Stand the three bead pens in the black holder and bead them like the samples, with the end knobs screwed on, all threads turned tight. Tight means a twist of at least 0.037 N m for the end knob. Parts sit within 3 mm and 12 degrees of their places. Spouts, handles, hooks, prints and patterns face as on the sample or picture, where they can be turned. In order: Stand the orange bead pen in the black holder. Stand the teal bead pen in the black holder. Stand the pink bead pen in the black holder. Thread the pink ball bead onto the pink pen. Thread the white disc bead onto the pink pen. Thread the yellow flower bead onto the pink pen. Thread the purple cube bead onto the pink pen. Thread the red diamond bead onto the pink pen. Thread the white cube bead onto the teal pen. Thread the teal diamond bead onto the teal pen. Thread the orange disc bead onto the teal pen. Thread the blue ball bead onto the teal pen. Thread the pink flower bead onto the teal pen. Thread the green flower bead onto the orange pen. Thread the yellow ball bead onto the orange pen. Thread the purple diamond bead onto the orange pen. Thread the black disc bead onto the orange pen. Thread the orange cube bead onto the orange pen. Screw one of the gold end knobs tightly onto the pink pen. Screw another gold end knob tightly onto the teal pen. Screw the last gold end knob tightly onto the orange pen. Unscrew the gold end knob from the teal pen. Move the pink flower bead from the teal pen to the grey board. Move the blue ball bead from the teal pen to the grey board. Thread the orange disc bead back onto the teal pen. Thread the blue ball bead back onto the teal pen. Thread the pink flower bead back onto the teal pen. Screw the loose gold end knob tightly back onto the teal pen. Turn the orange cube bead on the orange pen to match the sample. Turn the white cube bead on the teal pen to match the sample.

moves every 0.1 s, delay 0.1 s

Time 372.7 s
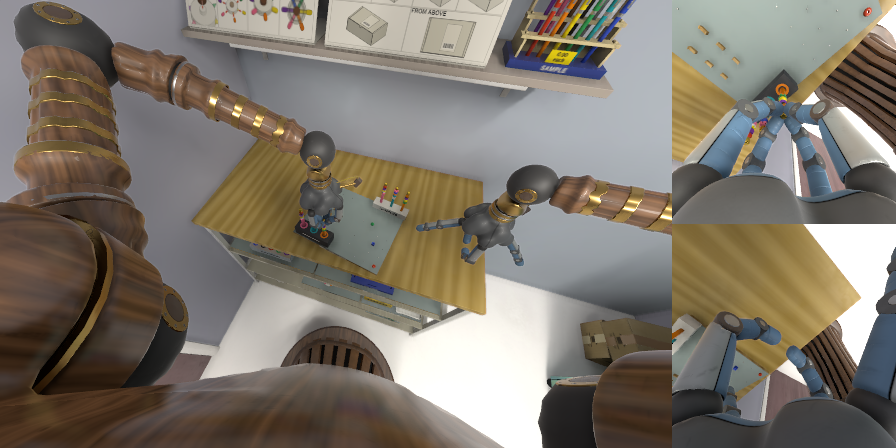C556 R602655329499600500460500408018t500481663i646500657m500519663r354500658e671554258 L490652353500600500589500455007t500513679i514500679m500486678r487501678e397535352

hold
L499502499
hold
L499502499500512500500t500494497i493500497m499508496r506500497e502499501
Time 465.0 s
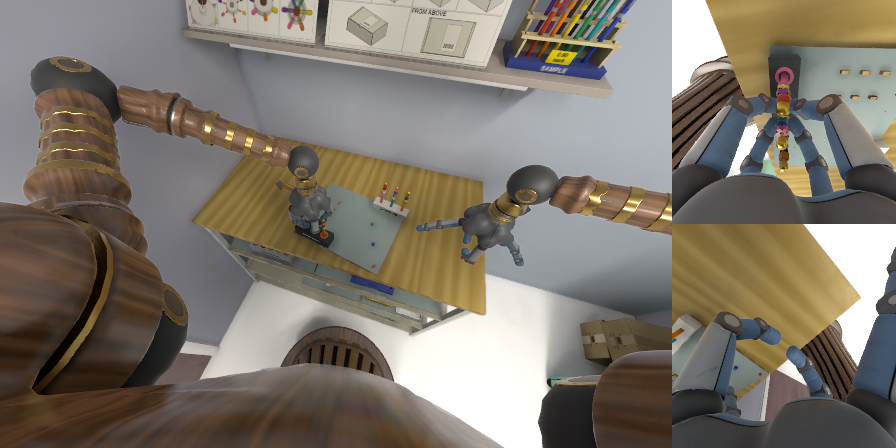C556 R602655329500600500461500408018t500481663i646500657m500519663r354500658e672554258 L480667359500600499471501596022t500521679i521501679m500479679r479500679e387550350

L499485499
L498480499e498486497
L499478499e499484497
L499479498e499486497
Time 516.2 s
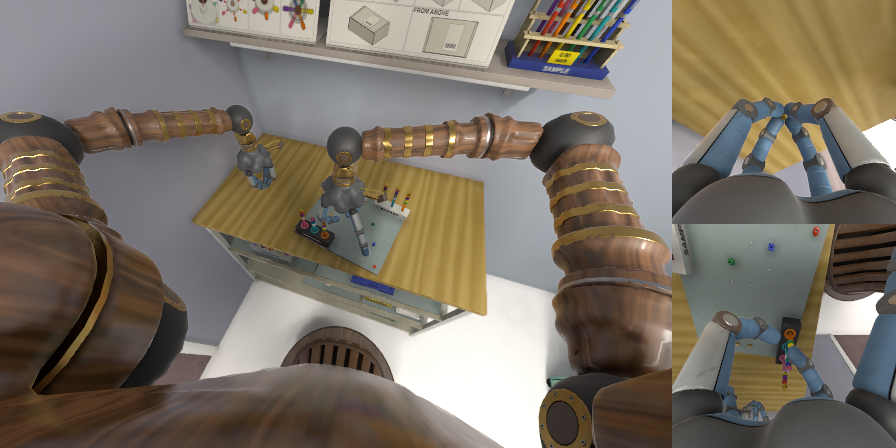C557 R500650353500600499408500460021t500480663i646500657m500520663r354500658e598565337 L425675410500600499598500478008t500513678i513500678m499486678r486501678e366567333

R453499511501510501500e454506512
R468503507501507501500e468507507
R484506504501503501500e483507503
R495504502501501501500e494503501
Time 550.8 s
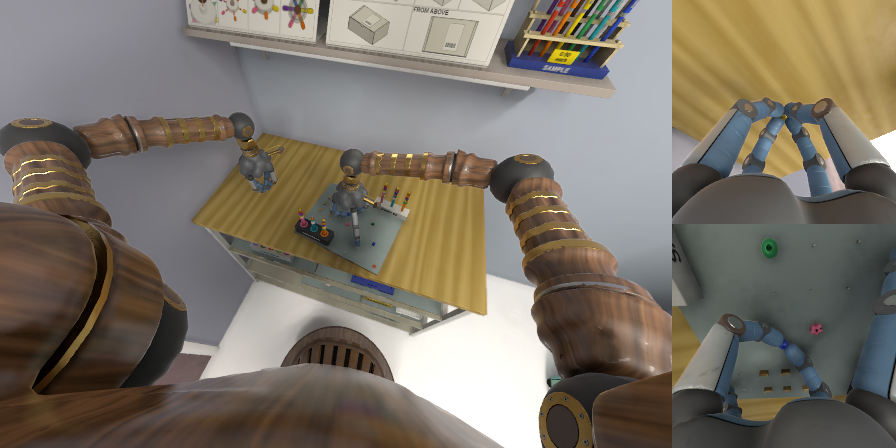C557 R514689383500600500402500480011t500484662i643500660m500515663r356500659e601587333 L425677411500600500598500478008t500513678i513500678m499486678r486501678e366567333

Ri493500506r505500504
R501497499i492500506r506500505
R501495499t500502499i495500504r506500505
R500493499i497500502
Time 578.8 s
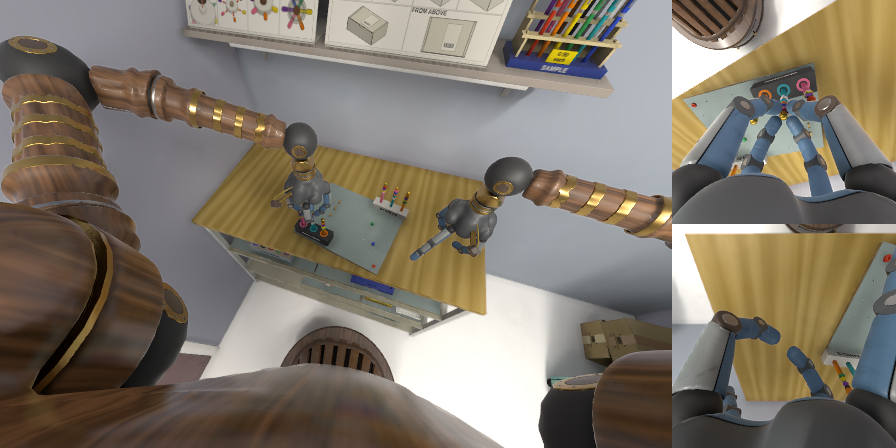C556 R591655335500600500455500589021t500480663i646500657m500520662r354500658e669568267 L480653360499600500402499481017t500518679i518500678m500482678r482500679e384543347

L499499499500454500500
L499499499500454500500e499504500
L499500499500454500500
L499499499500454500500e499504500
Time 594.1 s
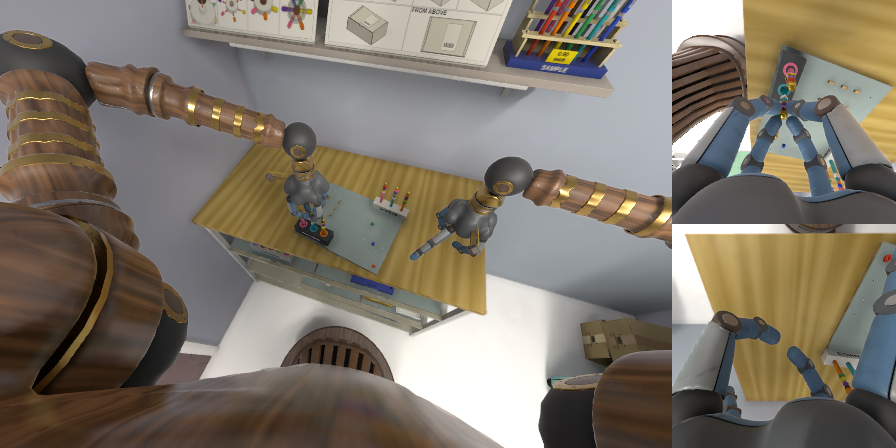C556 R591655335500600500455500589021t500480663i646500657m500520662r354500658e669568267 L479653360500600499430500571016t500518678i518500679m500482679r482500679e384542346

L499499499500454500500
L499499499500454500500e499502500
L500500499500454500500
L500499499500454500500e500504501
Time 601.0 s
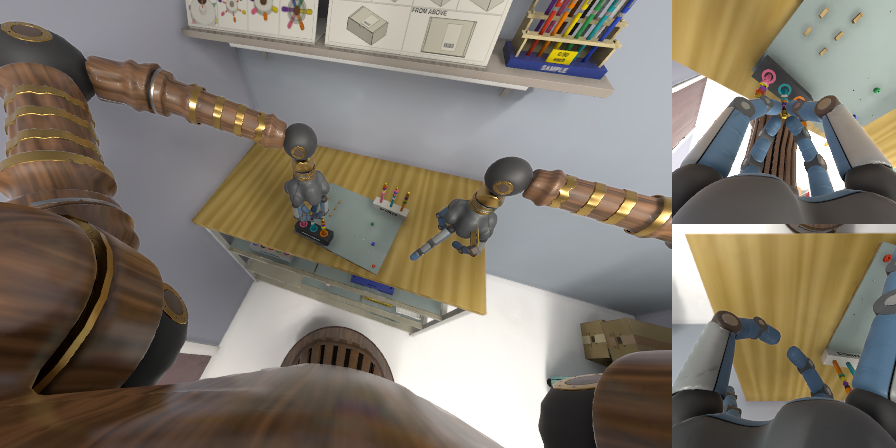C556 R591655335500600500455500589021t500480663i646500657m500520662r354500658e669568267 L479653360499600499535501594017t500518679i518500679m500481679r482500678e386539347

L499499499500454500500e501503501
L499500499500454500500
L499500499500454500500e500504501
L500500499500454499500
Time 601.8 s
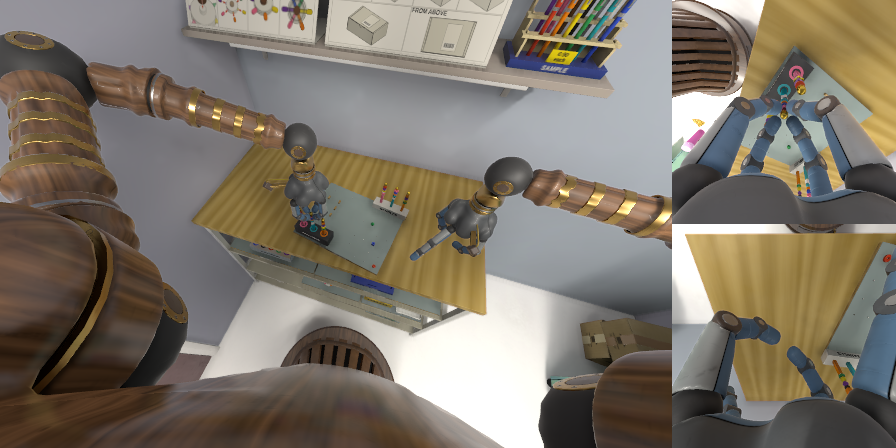C556 R591655335500600500455500589021t500480663i646500657m500520662r354500658e669568267 L479653360500600499412501547017t500518679i518500679m500481679r482500678e384542346

L500500499500454500500e500504501
L500500499500454500500
L499499499500454500500e501504501
L499499499500454500500
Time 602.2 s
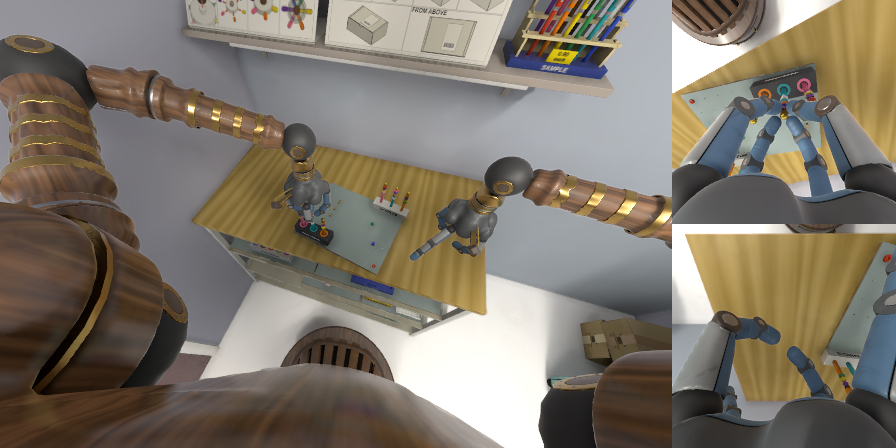C556 R591655335500600500455500589021t500480663i646500657m500520662r354500658e669568267 L479653360500600500403500478017t500518679i518500679m500481679r482500678e383543346

L499499499500454500500e498505500
L500500498500454499500
L500499499500454500500e500504501
L499499499500454500500
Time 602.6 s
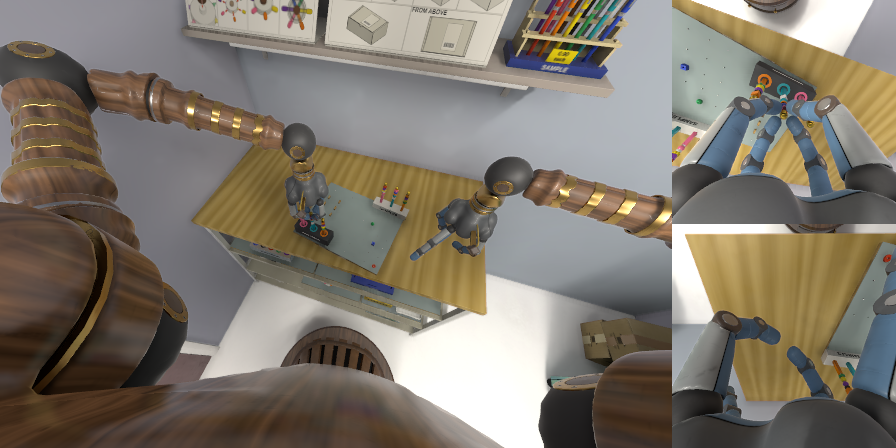C556 R591654335500600500455500589021t500480663i646500657m500520662r354500658e669568267 L480653360501600500441500419017t500518679i518500679m500481679r482500678e383545346

L499500499500454500500e501504501
L499500499500454500500
L499499499500454500500e498506500
L499500499500454500500
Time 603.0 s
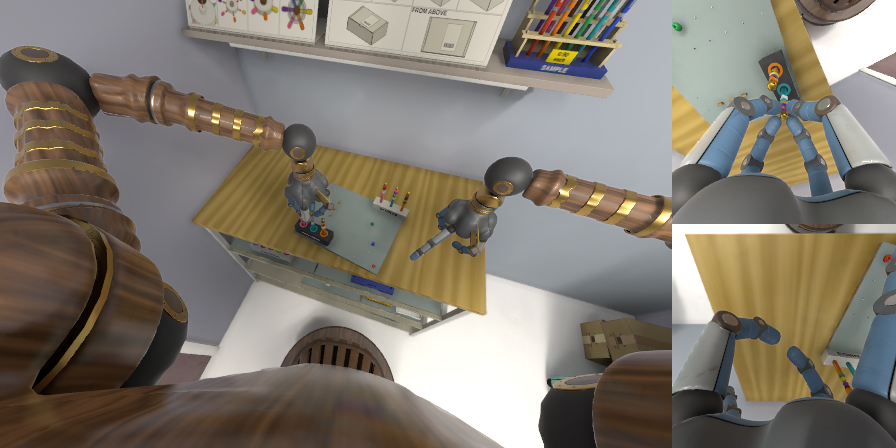C556 R591655335500600500455500589021t500480663i646500657m500520662r354500658e669568267 L479653360500600500509500400017t500518679i518500679m500481679r482500678e382547346

L500500499501454500500e499505501
L500499499501454500500
L499499499500454500500e501505501
L499500499500456500500
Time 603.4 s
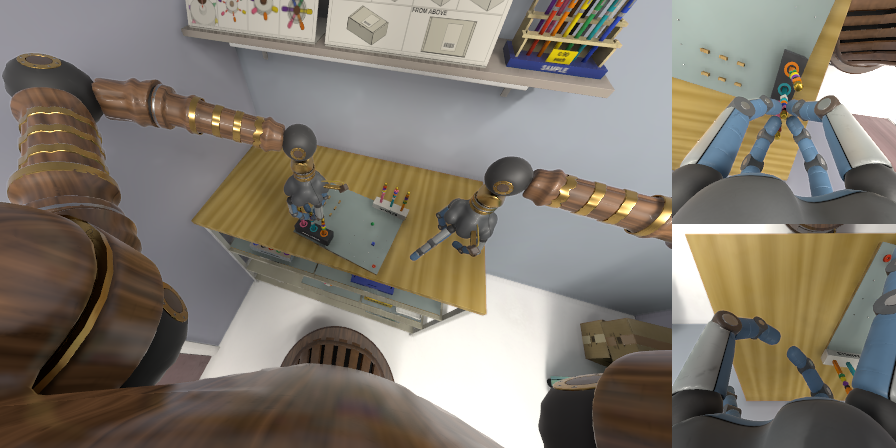C556 R591655335500600500455500589021t500480663i646500657m500520662r354500658e669568267 L479653360500600501572500431017t500518679i518500679m500481679r482500678e381549346

L500499499500466500500
L500499499500477499500t500497500i497500500m500504500r503500500e499503500
L499500499500486500500t500495500i496500500m500505500r504500500
L499500498500497500500t500495500i495500500m500506500r504500500
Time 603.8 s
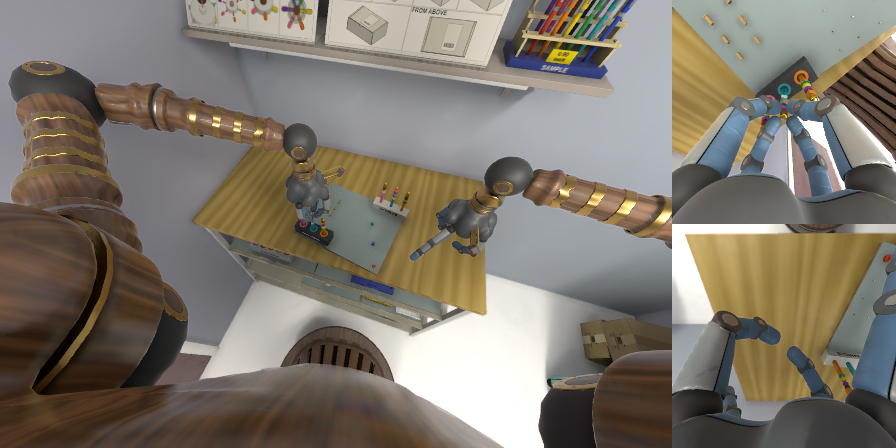C556 R591655335500600500455500589021t500480663i646500657m500520662r354500658e669568267 L479653360500600500596500471015t500517679i517500679m500483679r483500679e381551346

L500500498500519500500t500496500i496500500r505500500
L499499499501538500500t500498498i496500498m500505497r504500498e503496501
L499499499501545500500t500495496i492500495m500509494r508499495
L500500499500546500500t500493495i489500493m500513492r511499493e502496501
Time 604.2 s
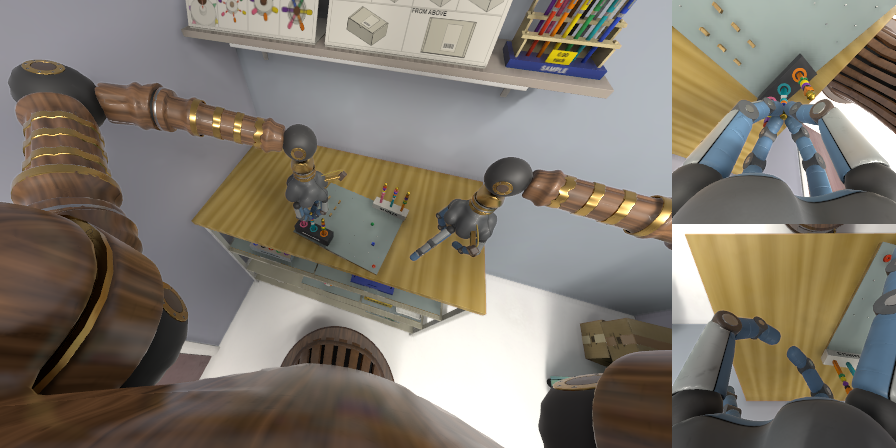C556 R591655335500600500455500589021t500480663i646500657m500520662r354500658e669568267 L479653360500600501579501439009t500514679i514500679m500486679r486501679e381549346

L499500500500546500500m500511494
L499499500500546500500r510499494e503495501
L499499499500546500500
L500499499500546500500e502496501
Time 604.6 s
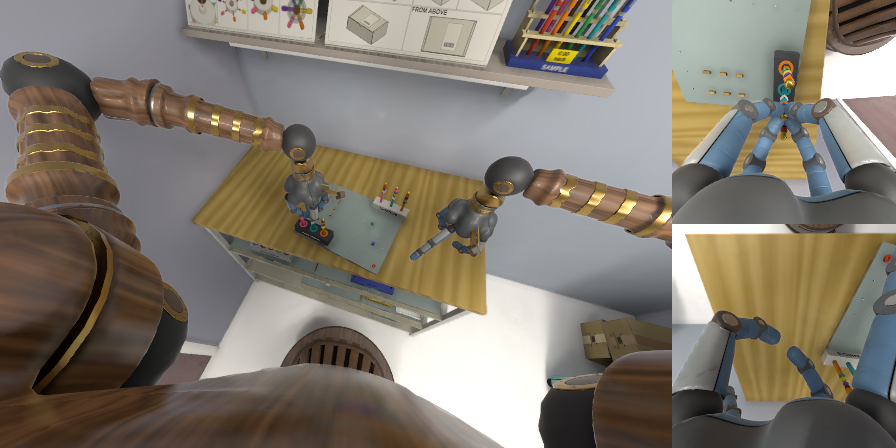C556 R591654335500600500455500589021t500480663i646500657m500520662r354500658e669568267 L479653360500600501520501402007t500514678i513500678m500487678r487501678e382547346

L500500499500546500500
L499500499500546500500e502496501
L499499499500546500500
L499499499500546500500e505496502
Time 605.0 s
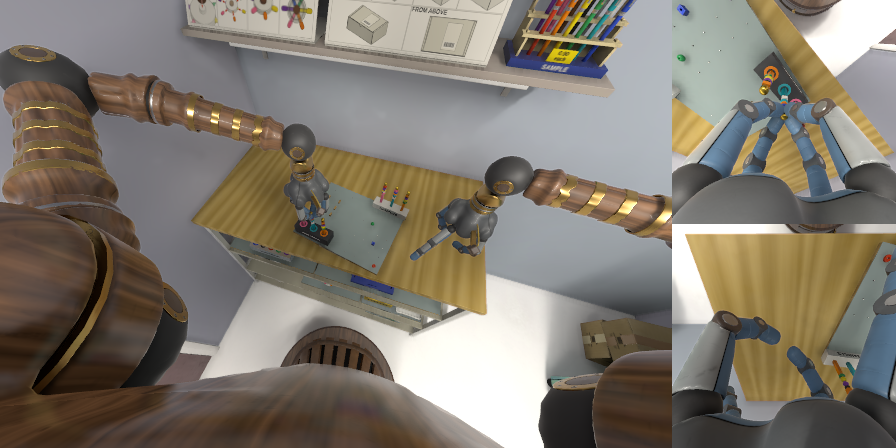C556 R591654335500600500455500589021t500480663i646500657m500520662r354500658e669568267 L479653360501600500450501413007t500514678i513500678m500487678r486501678e382545346

L499499499500546500500
L500499499500546500500
L500500499500546500500e504498502
L499500499500546500500
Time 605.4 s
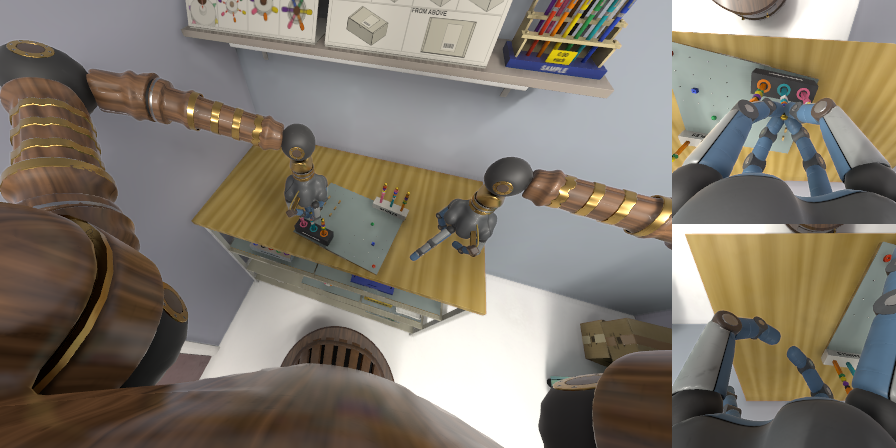C556 R591655335500600500455500589021t500480663i646500657m500520662r354500658e669568267 L480653360501600499406501467007t500514678i513500678m500487678r486501678e383543346

L499499499501546500500e503497501
L500499499501546500500i490501494m501510494
L500499499500546500500e504497502
L499500499500546500500
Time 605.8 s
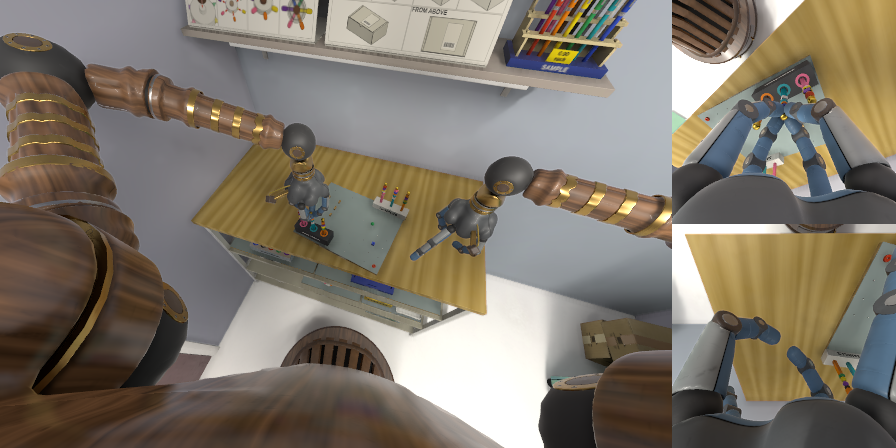C556 R591654335500600500455500589021t500480663i646500657m500520662r354500658e669568267 L480653360501600499407501537007t500514678i513500678m500487678r486501678e384541346

L499500499500546500500e504498502
L499499499500546500500
L499499499501546500500e505498502
L499500499501546500500
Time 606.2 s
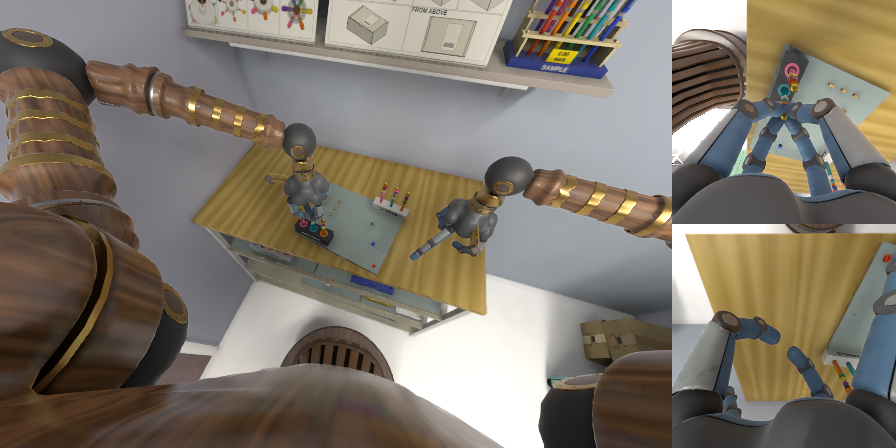C556 R591654335500600500455500589021t500480663i646500657m500520662r354500658e669568267 L479653360500600499454501589007t500514678i513500678m500487678r487500678e385540347

L500499499500546500500e504498502
L500499499500546500500
L499499499500546500500e502499501
L499499499500546500500
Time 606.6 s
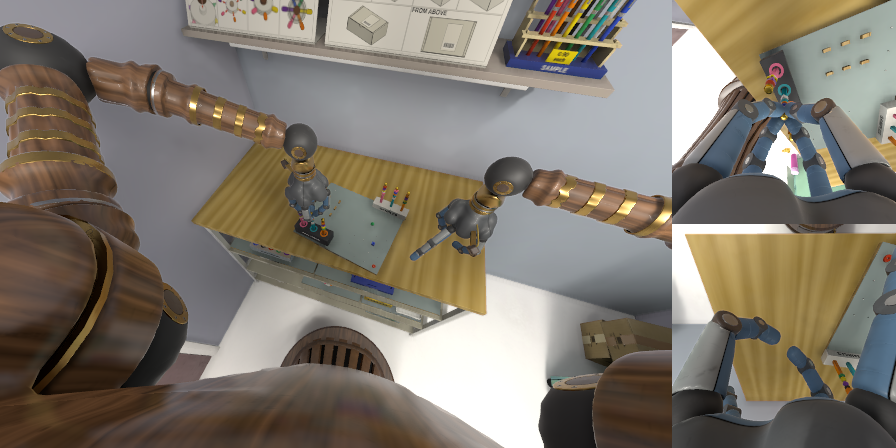C556 R591655335500600500455500589021t500480663i646500657m500520662r354500658e669568267 L479653360500600499524501597007t500514678i513500678m500487678r486501678e386539347

L499499499500546500500e502498501
L499499499500542500500i491504495m503510495
L499499499500525500500
Li491506495m506509495r509495495
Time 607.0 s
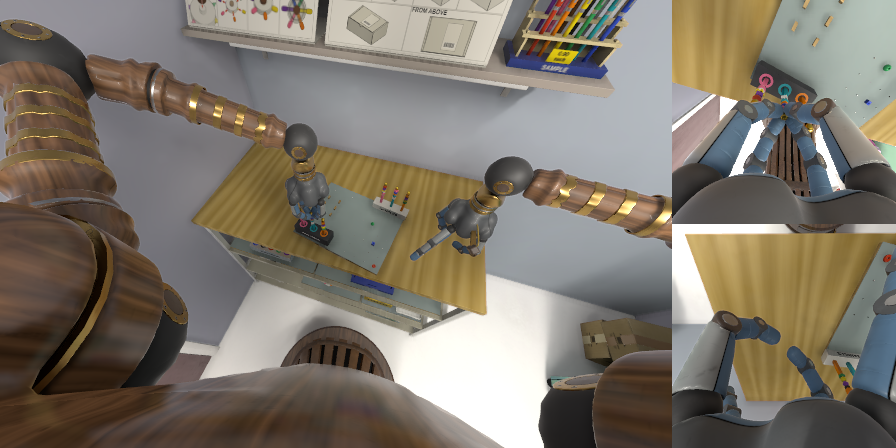C556 R591654335500600500455500589021t500480663i646500657m500520662r354500658e669568267 L479653360499600500578501563007t500514678i513498678m498487678r487503677e386539347

hold
hold
L499500499501495500500i491506495r509493495
L499500499501491500500t500495497i493504496m504507496r507496496e501500501
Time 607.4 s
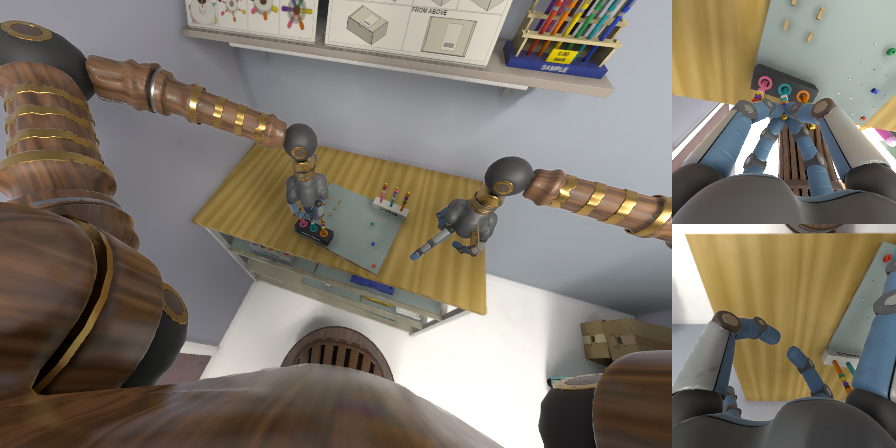C556 R591654335500600500455500589021t500480663i646500657m500520662r354500658e669568267 L479653360499600500578501562007t500514678i513499678m498487678r487503677e386539347

L499500499500491499500t500498499i497501499m501503499r502499499
L500500499500493499500t500501500i500499500m499500500r499501500
L499500499500496500500t500501500i501500500m499499500r498501500
Lt500502500i502500500m500498500r498500500
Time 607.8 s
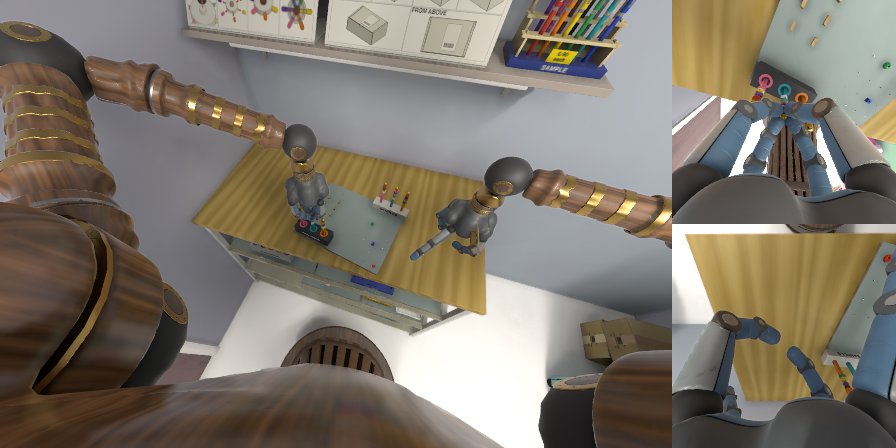C556 R591655335500600500455500589021t500480663i646500657m500520662r354500658e669568267 L479653360500600500570500572009t500515678i514498678m498486679r486503678e386539347

Lt500502500i503501500m501497500r498500500
Lt500503500r498500500
L500499499t500502500m500497500
L500497499i502501500m501497500r498498501
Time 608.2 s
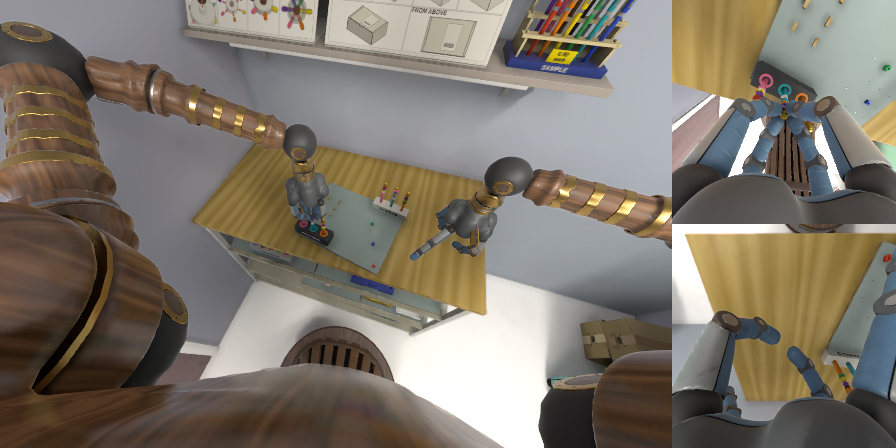C556 R591655335500600500455500589021t500480663i646500657m500520662r354500658e669568267 L479653360500600500570500572014t500518678i517499678m498484679r484503678e386539347

L499485500t500501500i502501500r498498501
L496474501r498498501e496482493
L487474505m501499500e490481488
L479481510r499499500e483489485
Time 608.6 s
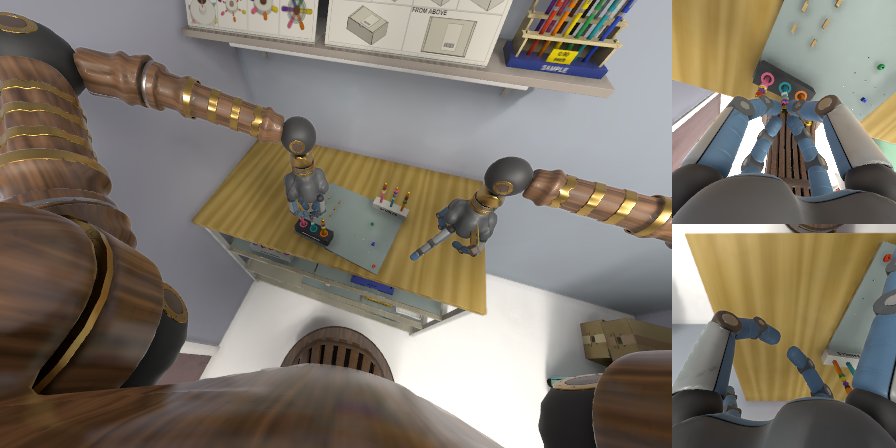C556 R591655335500600500455500589021t500480663i646500657m500520662r354500658e669568267 L478646361500600500570500572018t500519678i519500678m499481679r482501679e383532343

L478498510e483501489
L482512508e490509496
L490512505i501500500e496508500
L497504501500500500500
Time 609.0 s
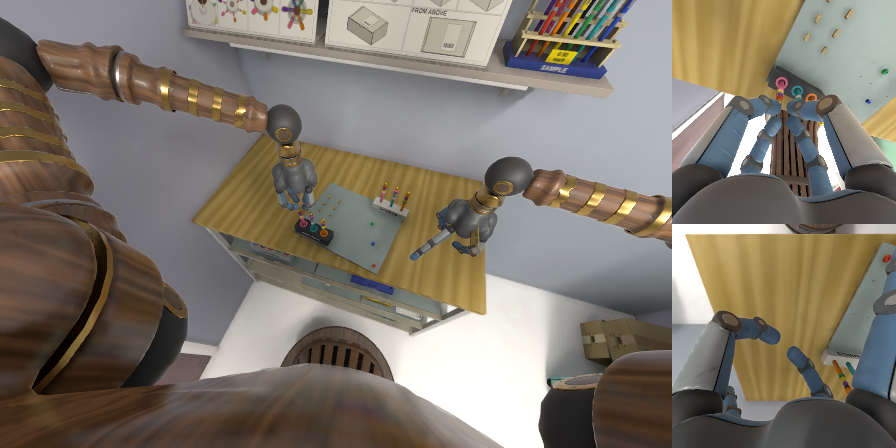C556 R591655335500600500455500589021t500480663i646500657m500520662r354500658e669568267 L470646365500600500570500572018t500519678i519500678m500481679r481500678e378534340

hold
hold
hold
hold
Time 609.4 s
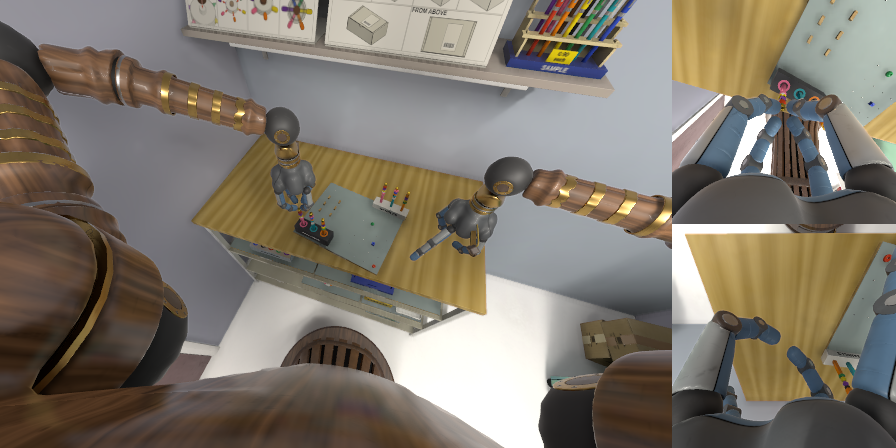C556 R591655335500600500455500589021t500480663i646500657m500520662r354500658e669568267 L470647365500600500570500572018t500519678i520500678m500481679r481500678e378533340

L499506499
L499512499
L500513499
L500511499t500498500i498500500m500502500r502500500
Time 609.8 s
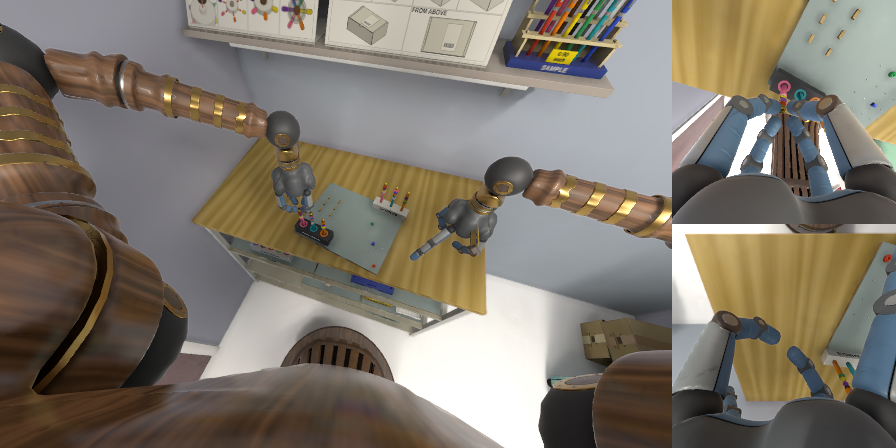C556 R591655335500600500455500589021t500480663i646500657m500520662r354500658e669568267 L470650365500600500570500572018t500519678i520500678m500481679r481500678e378537341

L500507499t500496500i496500500m500504500r504500500
L500503499
Lt500496500i496500500m500505500r505500500
Lt500499500i498500499m500502499r502500499
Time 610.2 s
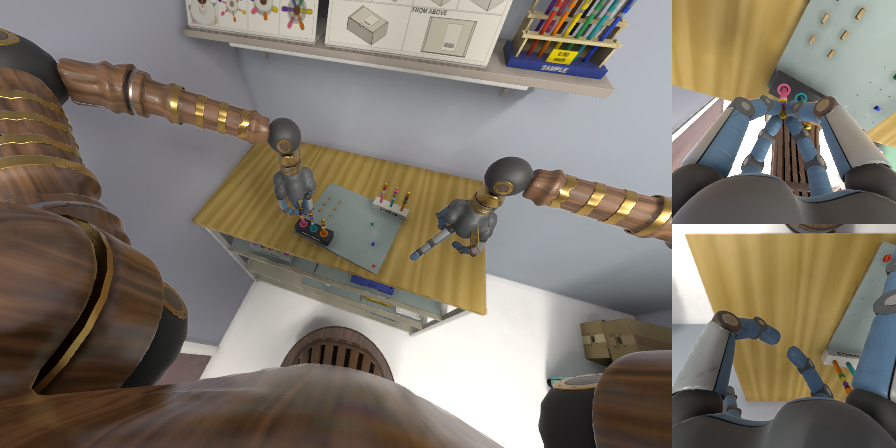C556 R591655335500600500455500589021t500480663i646500657m500520662r354500658e669568267 L470653365500600500570500572012t500515678i517500679m500484679r484500679e378538341

Lt500497498i494500497m500506497r506500497
hold
L499499499t500496499
Lt500497499
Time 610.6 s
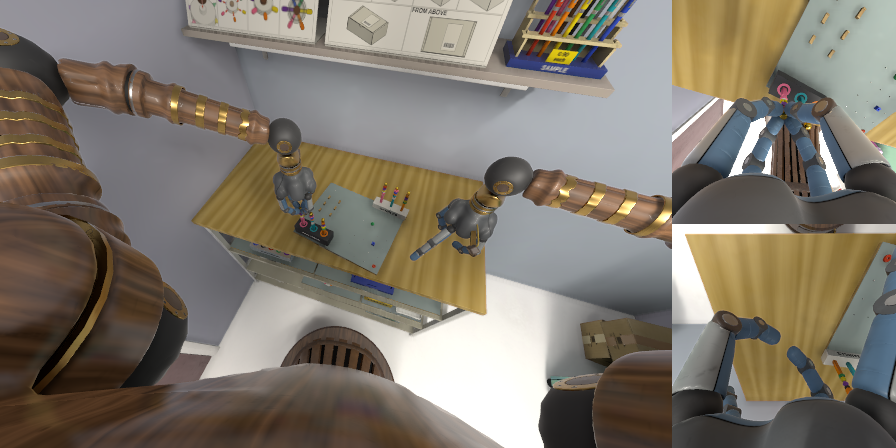C556 R591655335500600500455500589021t500480663i646500657m500520662r354500658e669568267 L470653365500600500570500572009t500514678i515500678m500486678r486500678e378538341

hold
Lt500499499i498500499m500502499r502500499
Lt500500499i500501500m500501500r500501500
Lt500501500i501500500m500499500r499500500
Lt500502500i502500500m500498500r498500500
Lt500503500i502500500m500497500r497500500
